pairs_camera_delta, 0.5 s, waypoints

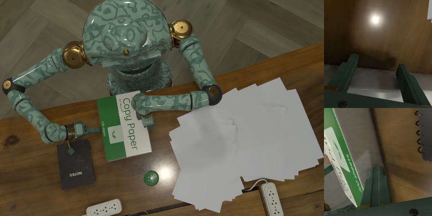R -305 105 1265, 77 -2 63, -60 29 74, 0. L -59 61 1276, 9 37 92, 19 90 -39, 60. Camera 1286, 0 -23 -97

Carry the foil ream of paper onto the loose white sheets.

R: position x=+12 y=-3 z=+0 grip=+1 | L: position x=-12 y=+2 z=+0
